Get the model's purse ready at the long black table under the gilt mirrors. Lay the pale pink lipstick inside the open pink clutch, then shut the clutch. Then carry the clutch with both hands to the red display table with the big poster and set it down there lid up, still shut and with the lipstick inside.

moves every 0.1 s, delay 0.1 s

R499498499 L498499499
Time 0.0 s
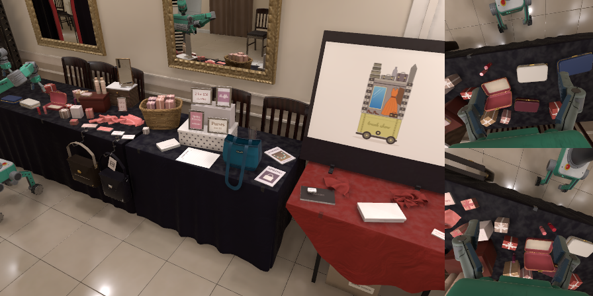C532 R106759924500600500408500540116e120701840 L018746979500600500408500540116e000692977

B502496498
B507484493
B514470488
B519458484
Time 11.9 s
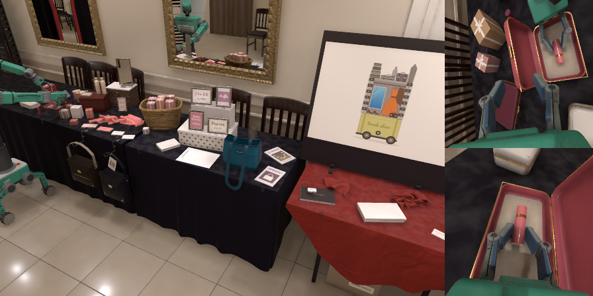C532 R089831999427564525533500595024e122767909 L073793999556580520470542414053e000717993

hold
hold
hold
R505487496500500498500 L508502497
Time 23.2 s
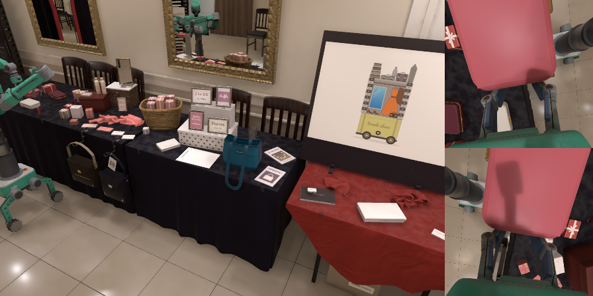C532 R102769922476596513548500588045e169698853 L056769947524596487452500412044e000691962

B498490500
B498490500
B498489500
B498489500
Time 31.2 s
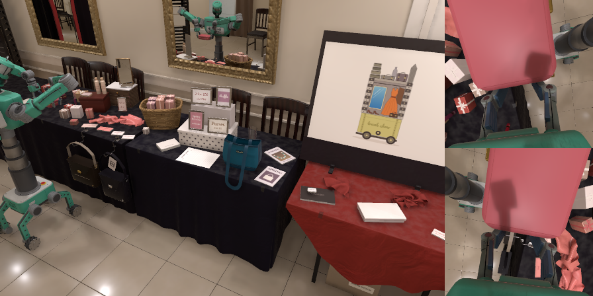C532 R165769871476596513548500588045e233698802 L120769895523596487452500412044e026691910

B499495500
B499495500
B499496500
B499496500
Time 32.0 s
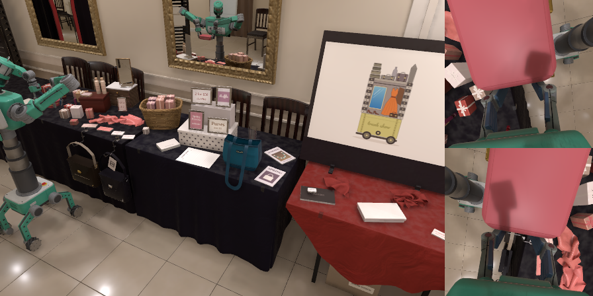C532 R168769869476596513548500588045e235698800 L122769893523596487452500412044e029691908

hold
B498494500
B496480500
B494466500
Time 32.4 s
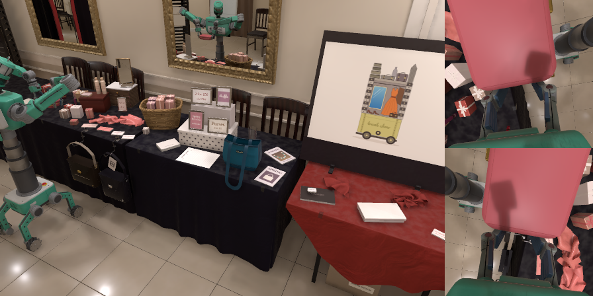C532 R168769868476596513548500588045e238698797 L123769893524596487452500412044e032691906

B492458500
B492460500
B495472500
B498489500
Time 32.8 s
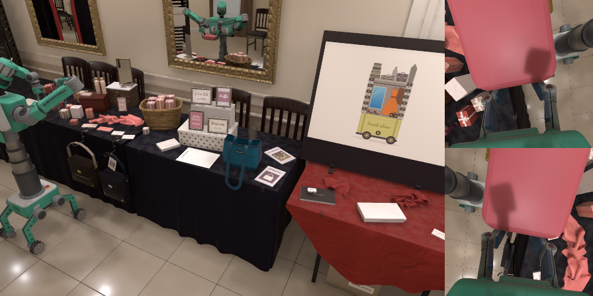C532 R186769854475596514548500588044e252698786 L141769879523597488452500412044e046691895

hold
hold
B500501500
B500497500
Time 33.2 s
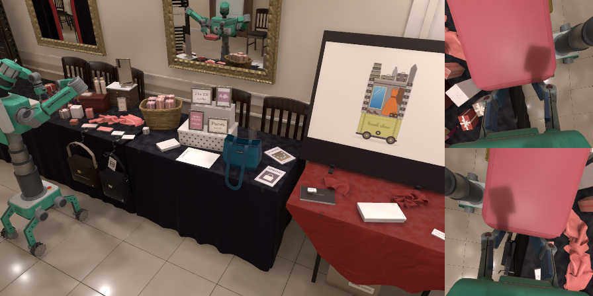C532 R183769857476596513547500588045e250697789 L137769881524596487452500412044e042692895

B500495500
B499494500
B499494500
B499495500
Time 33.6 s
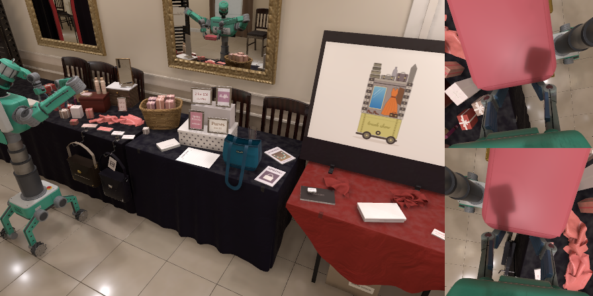C532 R185769855476596513547500588045e253698786 L140769879523596487452500412044e046691894

B499496500
B499495500
B499494500
B499494500
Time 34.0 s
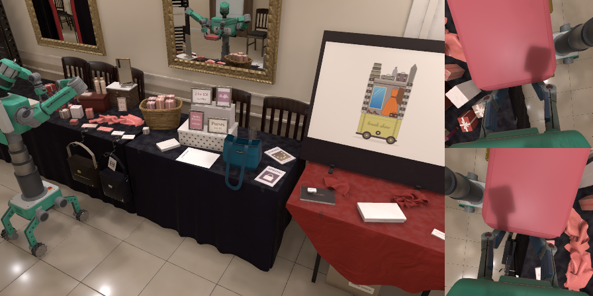C532 R186769854476596513548500588045e254698784 L141769878524596487452500412044e048691893

B499493500
B498492500
B498492500
B498492500
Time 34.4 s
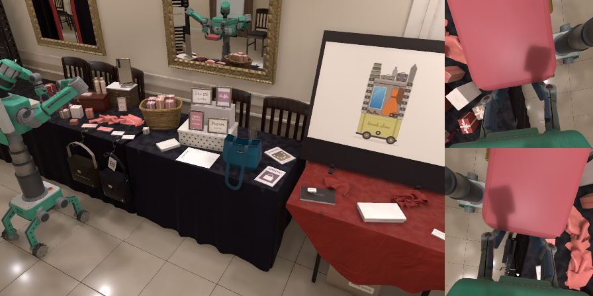C532 R189769852476596513548500588045e257698782 L144769876524596487452500412044e050691890

B498491500
B498491501
B499490501
B499490500
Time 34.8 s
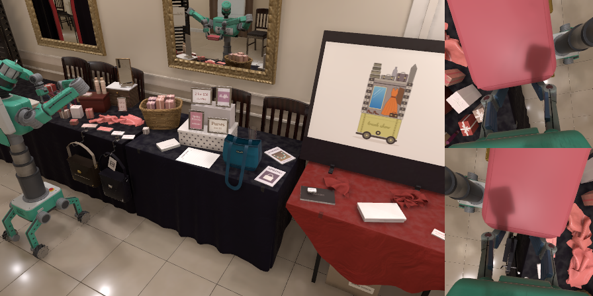C532 R192769849476596513547500588045e260698780 L147769873524596487453500412044e053691888

B498490500
B498490500
R496497499 B498490500
B498490500
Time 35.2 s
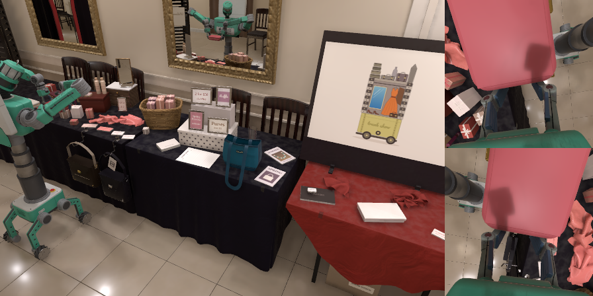C532 R195769847476596513547500588045e264698777 L150769871524596487453500412044e057691885

B498489500
B498489500
B498489500
B498489500
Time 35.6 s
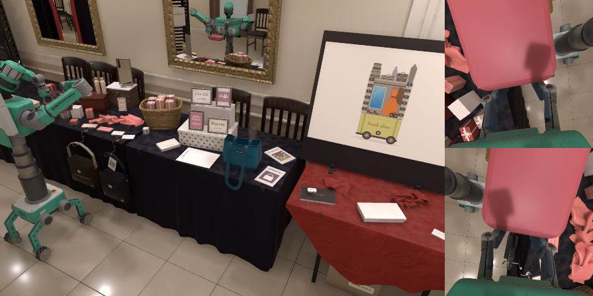C532 R199769844476596513547500588045e267698774 L154769868524596487453500412044e061691882

B498489500
B498490500
B498490500
B498490500
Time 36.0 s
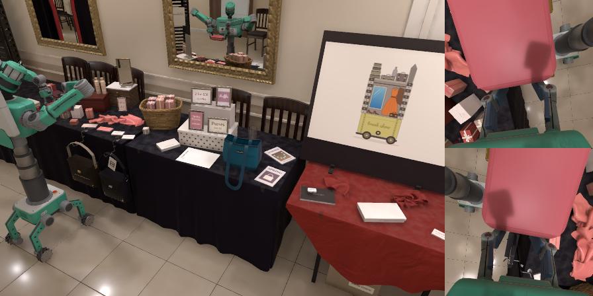C532 R203769841476596513547500588045e271698771 L157769865523596487453500412044e064691879

B498490500
B498490500
B498490500
B498490500
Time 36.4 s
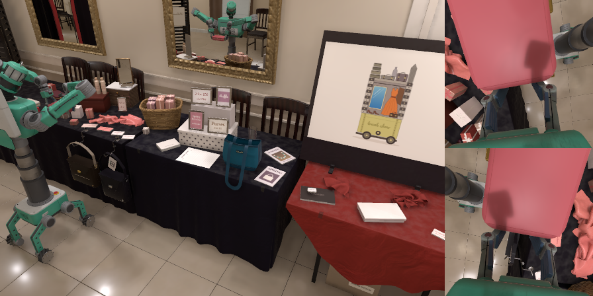C532 R206769838476596513547500588045e275698768 L161769862524596487453500412044e068691876

B498491500
B498491500
B499492500
B499492500
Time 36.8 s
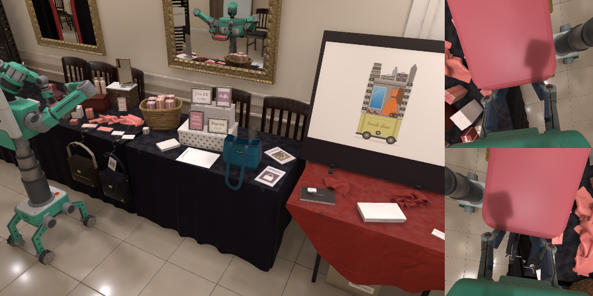C532 R210769835476596513547500588045e278698766 L164769859524596487453500412044e071691874

B499493500
B498493500
B499493500
B499494500
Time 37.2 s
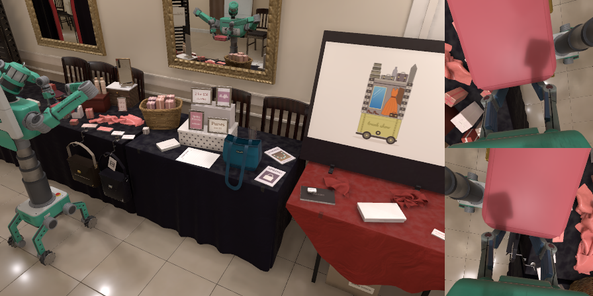C532 R212769833476596513547500588045e280698764 L167769857524596487453500412044e074691872

B499495500
B499495500
B499495500
B499496500
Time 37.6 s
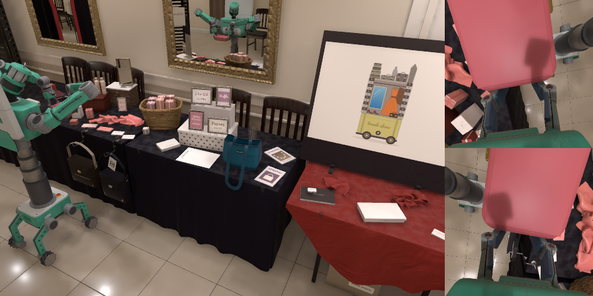C532 R214769832476596513547500588045e282698762 L169769856524596487453500412044e075691870

B499497500
B500497500
hold
B500499500
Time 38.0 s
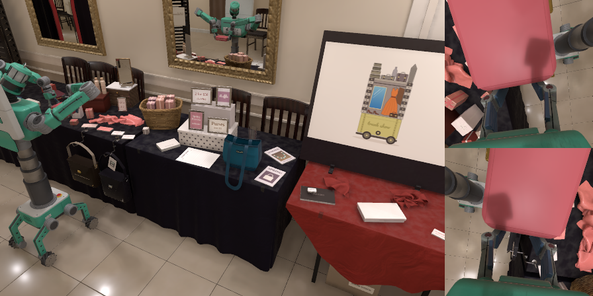C532 R215769831476596513547500588045e283698762 L170769855524596487453500412044e076691870

hold
B499497500
B497486500
B494471501
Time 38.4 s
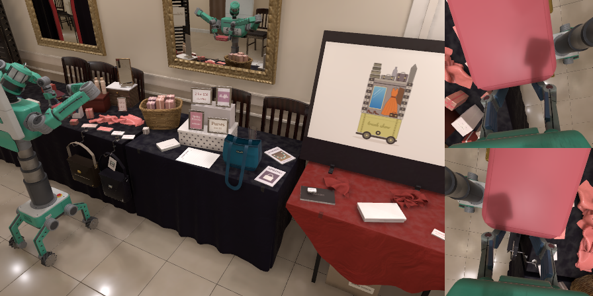C532 R215769830476596513547500588045e285698760 L170769855524596487453500412044e078691868

B493459501
B493458500
B494466500
B496482500
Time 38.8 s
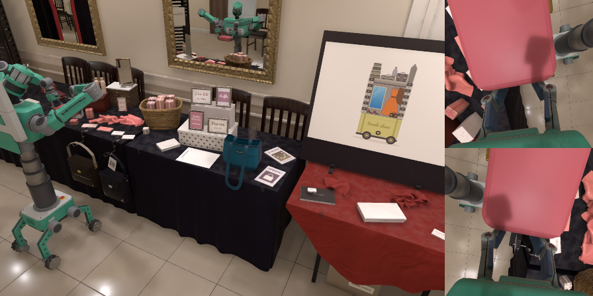C532 R232769817475596514547500588045e299698748 L187769842523597488453500412044e093691857

hold
hold
B500502500
hold
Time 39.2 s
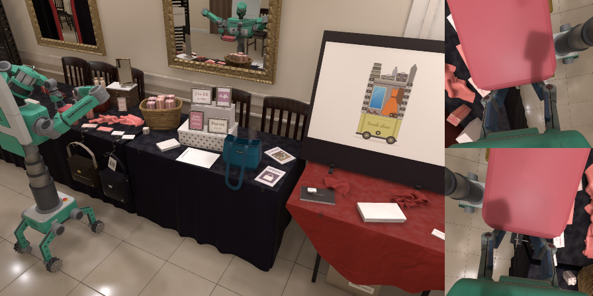C532 R231769818476596513547500588045e298697751 L186769842523596487453500412044e090692857

B500496500
B499494500
B499493500
B499494500
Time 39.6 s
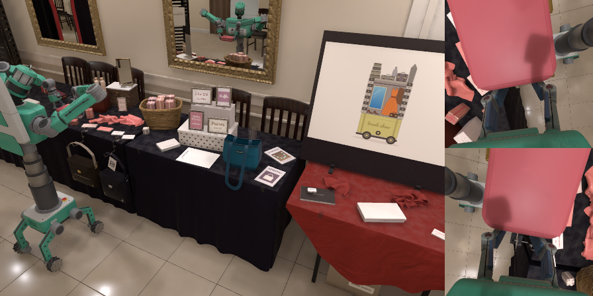C532 R232769818476596513547500588045e300698748 L186769842524596487453500412044e093691856

B499495500
B499496500
B499496500
B499494500
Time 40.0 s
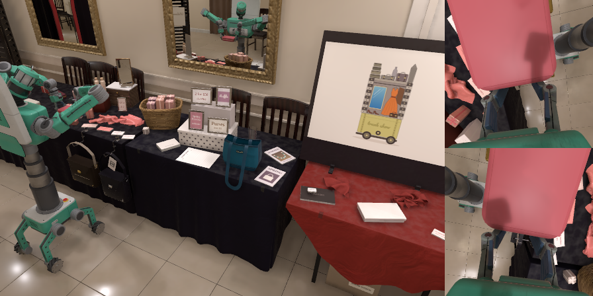C532 R234769816476596513547500588045e302698747 L189769840524596487453500412044e095691854

B499493500
B499492500
B498492500
B498492500
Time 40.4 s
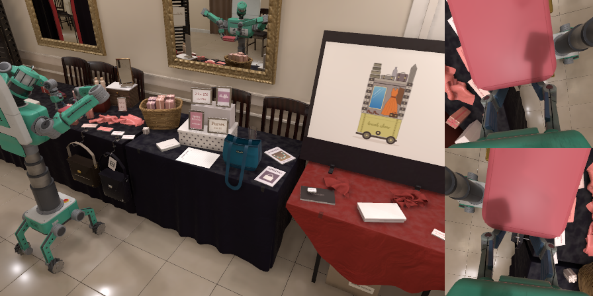C532 R237769814476596513547500588045e305698745 L191769838524596487453500412044e098691852

B498491500
B498491500
B498491500
B499491500
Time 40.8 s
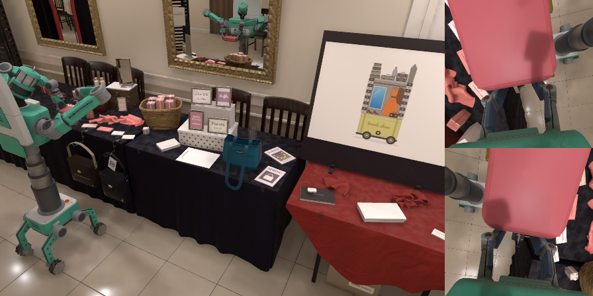C532 R240769811476596513547500588045e308698742 L194769835524596487453500412044e101691849

B499490500
B498490500
B498489500
B498489500
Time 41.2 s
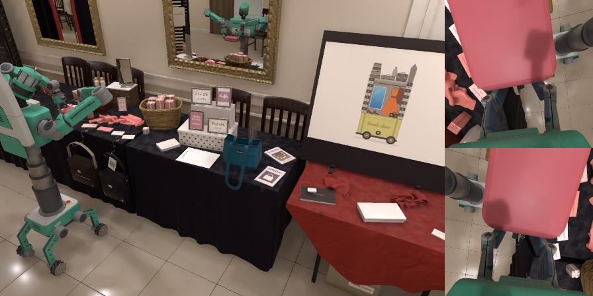C532 R243769808476596513547500588045e311698739 L198769833524596487453500412044e104691847

B498489500
B498490500
B498490501
B498489500
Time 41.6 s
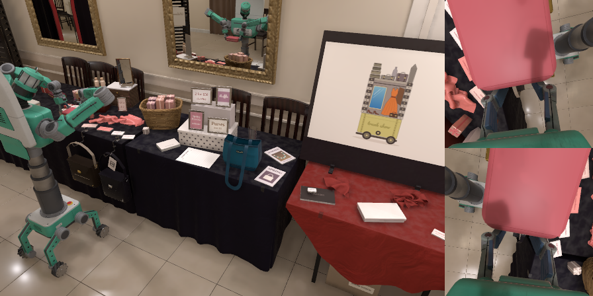C532 R247769806476596513547500588045e315698736 L201769830524596487453500412044e108691844

B498489500
B498489500
B498490500
B498490500
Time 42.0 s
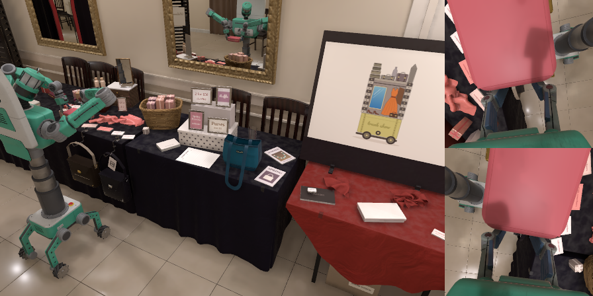C532 R251769802476596513547500588045e319698733 L205769826524596487453500412044e112691841

B498490500
B498490500
B498490500
B498490500
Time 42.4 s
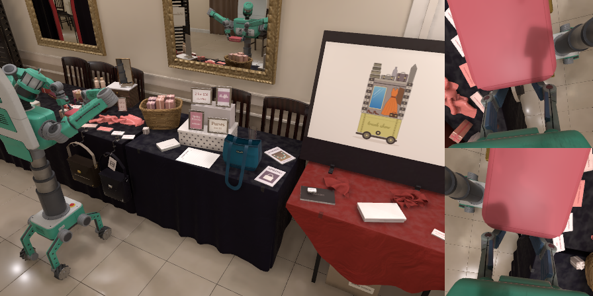C532 R254769800476596513547500588045e322698731 L208769824524596487453500412044e115691838

B498491500
B498491500
B499491500
B499492500
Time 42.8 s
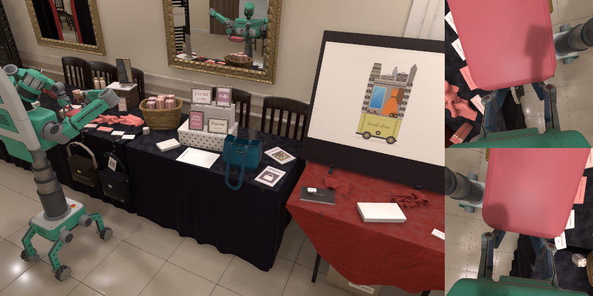C532 R257769797476596513547500588045e325698728 L212769821524596487453500412044e118691835

B498493500
B498493500
B499493500
B499494500
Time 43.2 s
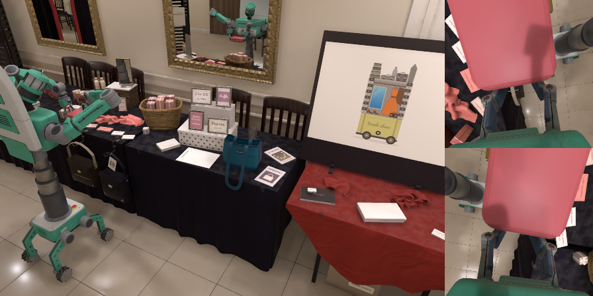C532 R260769795476596513547500588045e328698726 L214769819524596487453500412044e121691833

B499494500
B499494500
B499495500
B499496500
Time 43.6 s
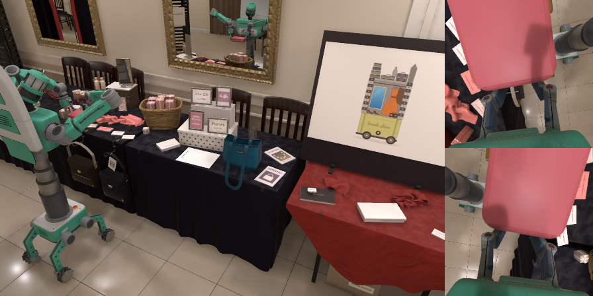C532 R262769794476596513547500588045e330698724 L216769818524596487453500412044e123691832

B499497500
B500497500
hold
B500498501
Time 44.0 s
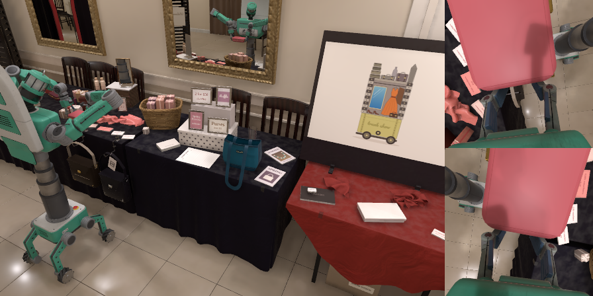C532 R263769793476596513547500588045e331698724 L217769817524596487453500412044e124691831

hold
hold
B499496499
B497488500
